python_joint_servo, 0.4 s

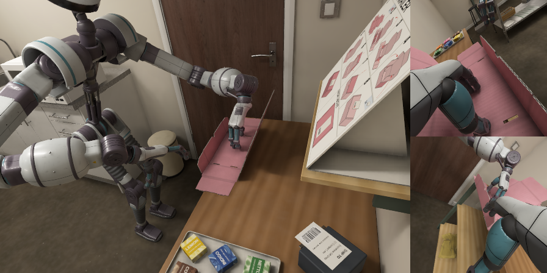R joints 46 78 -47 127 79 -34 -27, 522 -258 900, 19 7 -98, 43 89 15, 119, tips 22 -36 138, 30 151 139, 6 151 140. L joints 64 27 -42 88 75 -80 -50, 715 53 862, 1 0 -100, -3 100 0, 75, tips 21 -10 153, 30 -105 154, 6 -105 154. Torso joints 492. Base. Camera 1068 -832 1576, -42 70 -58, 90 40 -16
right.servo_j([0.798, 1.366, -0.819, 2.220, 1.387, -0.600, -0.475])
right.gripper.move(0.119)
right.move_thumb(0.022, -0.036, 0.138)
right.move_index(0.030, 0.151, 0.139)
right.move_middle(0.006, 0.151, 0.140)
left.servo_j([1.119, 0.478, -0.741, 1.535, 1.313, -1.398, -0.877])
left.gripper.move(0.075)
left.move_thumb(0.021, -0.010, 0.153)
left.move_index(0.030, -0.105, 0.154)
left.move_middle(0.006, -0.105, 0.154)
torso.move(0.492)
base.move(0.000, 0.000, 0.000)

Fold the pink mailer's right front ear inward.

right.servo_j([0.808, 1.215, -0.846, 2.267, 0.889, -0.765, -0.313])
right.move_thumb(0.022, -0.025, 0.146)
right.move_index(0.030, 0.133, 0.152)
right.move_middle(0.006, 0.134, 0.153)
left.servo_j([1.113, 0.476, -0.745, 1.524, 1.310, -1.392, -0.889])
left.move_thumb(0.022, -0.011, 0.153)
